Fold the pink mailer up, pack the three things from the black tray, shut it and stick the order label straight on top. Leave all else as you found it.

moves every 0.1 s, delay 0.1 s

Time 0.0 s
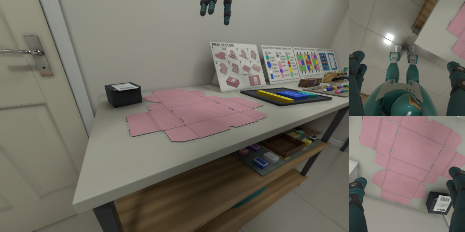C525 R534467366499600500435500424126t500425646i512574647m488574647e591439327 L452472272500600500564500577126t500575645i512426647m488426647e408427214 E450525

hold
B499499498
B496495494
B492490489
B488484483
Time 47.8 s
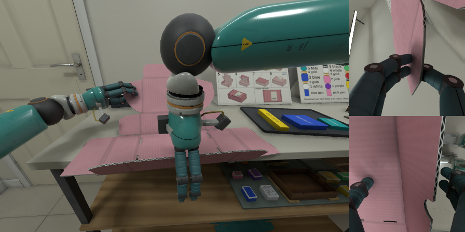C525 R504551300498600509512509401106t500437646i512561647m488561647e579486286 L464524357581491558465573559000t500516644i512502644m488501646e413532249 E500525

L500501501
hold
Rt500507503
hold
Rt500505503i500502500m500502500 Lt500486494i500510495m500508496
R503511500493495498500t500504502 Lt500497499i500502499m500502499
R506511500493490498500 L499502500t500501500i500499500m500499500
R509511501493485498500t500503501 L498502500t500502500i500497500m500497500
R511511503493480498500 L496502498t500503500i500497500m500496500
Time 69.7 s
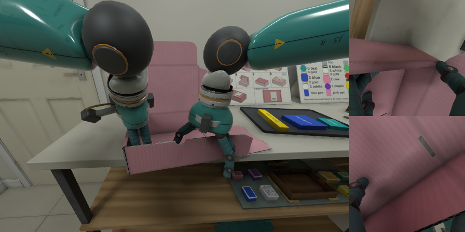C525 R515552309490599506588511454123t500428645i512568647m488569647e591481283 L474542321481582554461444573090t500556644i512448647m488450647e412481283 E500525

L490511501i500511500
Lt500492502i500511500
Ri500501500 Lt500491502
Lt500490502i500511500
Lt500489502i500512500
L490512501t500488502
L490514500
Rt500531505 L490516499t500487502
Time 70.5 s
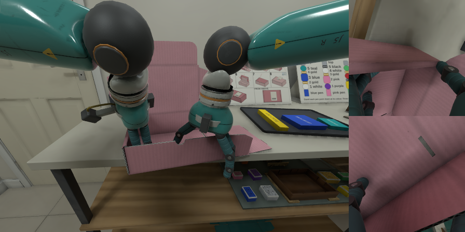C525 R515552309490599506588511454123t500428645i512569647m488569647e591481283 L474542321481582554460443572090t500557645i512449646m488450647e412482284 E500525

Rt500531504 L490517498t500486502
L490518498t500484502
L489519499t500482502
Ri500500499 Lt500480502
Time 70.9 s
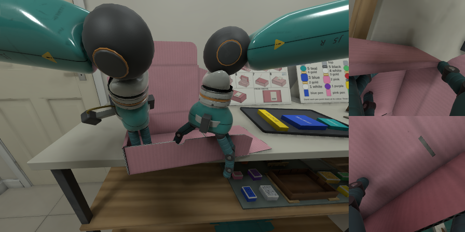C525 R515552309490599506588512453123t500429645i512569647m488569647e591481283 L474542321481581555460443572091t500558645i512451646m488450647e412482283 E500525

L489518499t500479502
Lt500477502i500509501
Lt500476502
Lt500475501i500508501
Ri500500501 Lt500474501
R509514500495502492500t500528506i500501501m500502500 Lt500473501i500508501
R508514498495506492500t500527506i500501501 L490516500t500472500i500508501
R506514495496511492500t500526506i500501501 L490514500t500471500i500508501
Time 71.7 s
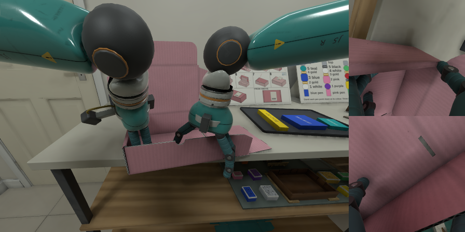C525 R515552308490599506586512450124t500429646i512571647m488571647e591481283 L474542321481581555460442571089t500556645i512449647m488450647e412482284 E500525

R504514492496517493500t500525506 L490512500t500471500
R501515490496523493500 L491511500t500472499i500509500
R498515489495526493500t500524505 L491510499t500472499
R497515489495527494500t500523505 L492510498i500512500
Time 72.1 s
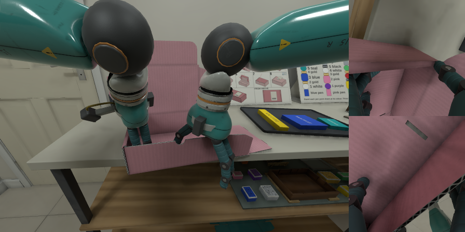C525 R512552304490599509567513427124t500430647i512571647m488571647e590483283 L474541322481581555460442571086t500551646i512445647m488450647e412481283 E500525

R497515490495526494500 L493510498i500514500
R497514491494524494500t500521505 Li500516500
R499514494494519494500 L493511497t500477499i500517500
R501514496493514494500t500520504i500500499 Li500518500
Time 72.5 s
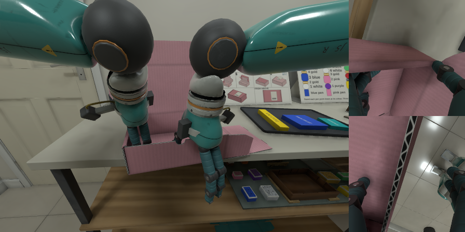C525 R509552302492599511546514412124t500430647i512571647m488571647e586485284 L474540322481581555460442571085t500549646i512444646m488450647e412481283 E500525

R504514497 Li500519500
R506514498493505495500t500519504 Lt500478499i500520500
Rt500518504 Lt500479499i500521499
Li500522499
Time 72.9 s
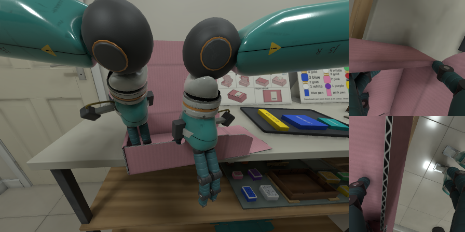C525 R508552301493599512541513410124t500430646i512571646m488571647e585486284 L474541322481581555460442572085t500550646i512445646m488450647e412481283 E500525

Rt500517504 Li500523499
Rt500517504 L491509495496503503500t500480499i500523499
Rt500516504 L491507494500503504500i500524499
L490504493502502505500i500524498
Rt500516504 L490502494503502505500t500482499i500524499
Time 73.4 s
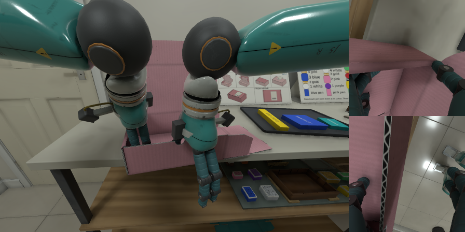C525 R508552301493599511541513410124t500429646i512571646m488571647e585486284 L473540320480579558461439569082t500547646i512446646m488450647e412482283 E500525

Rt500515504 L491501495503502504500t500486498i500524498
L491501496502502504500t500491499i500524499
Rt500514504 L492501497t500496499i500522498
L492502499t500501500
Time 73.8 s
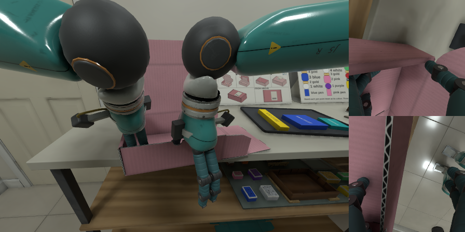C525 R507552301493599511542513410125t500429646i512571646m488571647e585486284 L473539319479574564463433565069t500537645i512452646m488450647e412482283 E500525

Rt500514503 Lt500504500i500519498
L492502500t500507501i500518499
Lt500509500i500517499
Lt500510500
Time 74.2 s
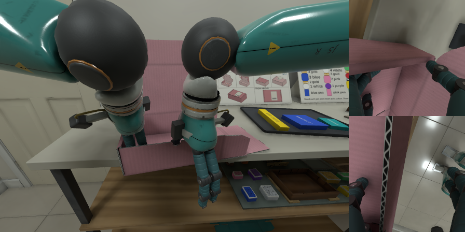C525 R508553301493599511542513410126t500427645i512571646m488571647e585486284 L472539319479574564463434565076t500544646i512453646m488450647e412482283 E500525

Lt500508500i500516499
Lt500506500i500515499
L493502500i500514499
L492504500496501502500
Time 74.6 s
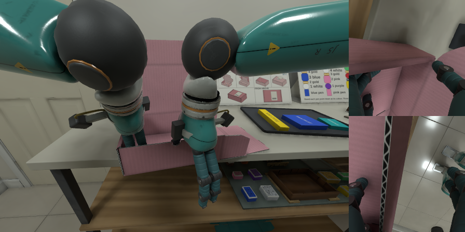C525 R508553301493599511542513410126t500427645i512571646m488571647e585486284 L472540319479574563463434565083t500551646i512453646m488450647e412482283 E500525

Rt500515505 L492506501494501502500i500513500
L491507502493501502500i500512500
Rt500516505 L491508502494501502500i500509500
L491510502496501502500i500508500
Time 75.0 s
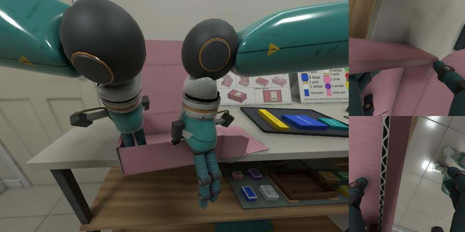C525 R508553301493599511542513410126t500426645i512571646m488571647e585486284 L472541319480579559462439569082t500552646i512456646m488450647e410482282 E500525

L491512501i500506501
Rt500517505 L491514501i500504501
L490515501i500502501
Rt500518505 L489514502497501503500t500497500i500499501
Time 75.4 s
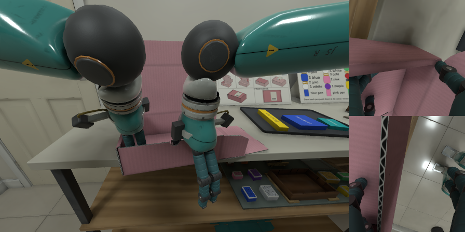C525 R508553301493599511542513410126t500426645i512571646m488571647e585486284 L472542319480579559462439569084t500555645i512459646m488450647e410483282 E500525

L489513502t500495501i500497502
Rt500519505 Lt500494501i500495502
Lt500493501i500493502
Lt500493501i500491501
Rt500520505 Lt500492501i500490501
L489513501498500502500i500489501
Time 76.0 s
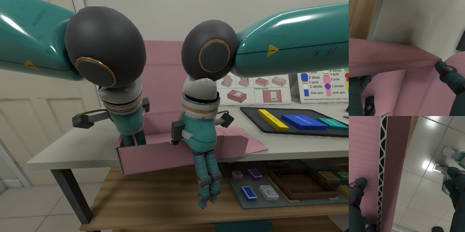C525 R507553301493599511542513410126t500426645i512571646m488571647e585486284 L472542319480578559463438569084t500554645i512456647m488450647e410483283 E500525

L489514501500499502500t500492502i500488501
Rt500520505 L489514501503498502500i500488500
L489515500502498501500t500492502i500489500
Rt500520505 L489515499500497500500t500492501i500491499
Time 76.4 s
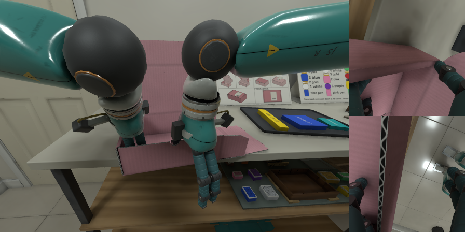C525 R508553301493599511542513410126t500427645i512571646m488571647e585486284 L471542320479574564460434563087t500554646i512449647m488450647e411485282 E500525

Rt500521505 L490516497496498500500t500491501i500492499
L492518495492500500500
L492519494489501500500t500489501
L493520493489501500500t500487501
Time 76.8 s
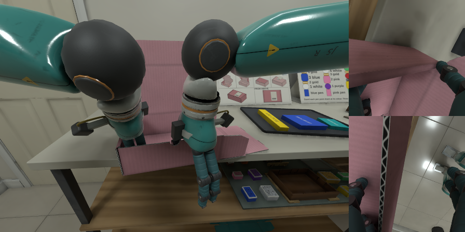C525 R507553301493599511542513410126t500427645i512571646m488571647e585486284 L471543319479577561458437565090t500558645i512452647m488450647e410485282 E500525

L492519493490501501500t500484501i500489499
L492519494t500482501i500487498
Lt500479501
Rt500521505 Lt500478502i500486498
L492518494t500476502i500486498
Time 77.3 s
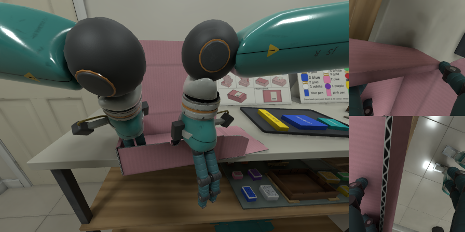C525 R507553301493599511542513410126t500427645i512571646m488571647e585486284 L471543319479577560458438566091t500559644i512452647m488450647e410485282 E500525

L491517494490502503500t500475501i500485498
L491515494488503505500t500474501i500485497
L490514493487504505500t500473501i500485497
L490513492487504506500t500473501
L490512491486505507500t500472500
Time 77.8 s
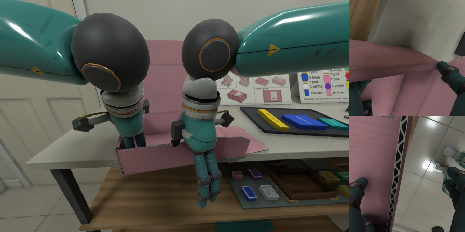C525 R507553301493599511542513410126t500427645i512571646m488571647e585486284 L471543319477578558460438568090t500556645i512448647m488450647e411484283 E500525

Rt500521505 L490512491485506507500t500473500
Rt500520505 L491512491486506506500i500493498
L492512491486506505500t500474500i500496498
Li500498499
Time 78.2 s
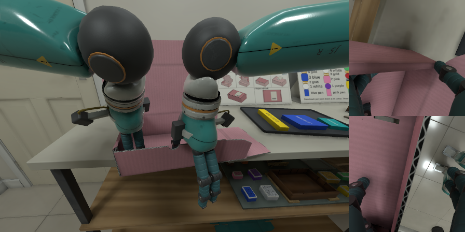C525 R507552301493599511542514410124t500430646i512571646m488571647e585486284 L470542319473580554464439571090t500552645i512442646m488450647e412482283 E500525

Rt500518505 Li500500499
Rt500517505 Li500502499
Rt500516504 Li500504499
R509514501493503495500t500508502i500499500 Lt500474499i500505499
R511514502493499494500t500505501i500496501m500497501 L492515492489506506500i500507499
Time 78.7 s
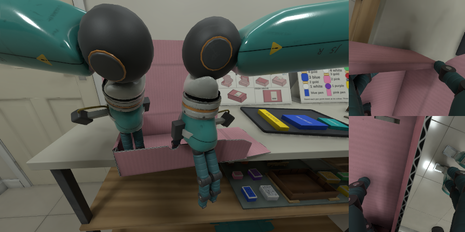C525 R508553301493599511543513411124t500429646i512570646m488571647e585486284 L470542319474580554464440571090t500552646i512442646m488450647e412482283 E500525

R514514504493494494500t500508502i500493502m500494502 L492516493491506507500i500508499
R516513507493489494500t500514504i500490503m500490503 L492518493492506508500i500510500
R517512510492485494500t500514504m500492502 L492519494493507509500i500511501
R517512511492483494500t500513503i500496501m500496501 L492521495494508509500i500512502
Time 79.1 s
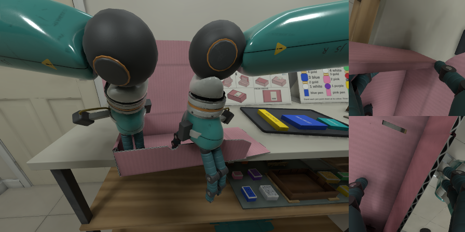C525 R511553303492599509560512421118t500427645i512562649m488563649e588484283 L470542319471578556466437570090t500554646i512443644m488450647e414483284 E500525

R516512510493482494500t500503501i500507498m500506498e499495502 L491522496496508508500t500472499i500513502
R514512510493484493500t500504501 L490523496496508508500t500471499i500514503e500500501
R511511509493486493500t500506502 L490523498496508508500t500470498i500515503e501497502
R508510509494489494500t500510503 Lt500469498i500514503e499500500
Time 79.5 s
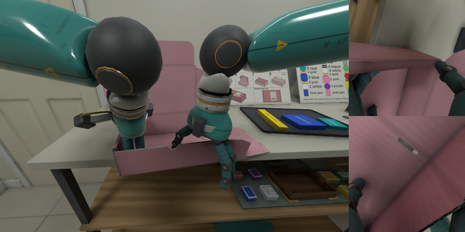C525 R515553306493600505579509440126t500421642i512568647m488568648e590481284 L471543318470575559472434570087t500553646i512449645m488451647e415482285 E500525

R507509508495492494500t500514505m500501499 Li500511502
R506509505495496494500t500516505 Lt500472497i500510502
Rt500519507 L489513502t500507500i500503502m500489500
R506509501496501495500t500522507 Lt500522501i500500502m500486500
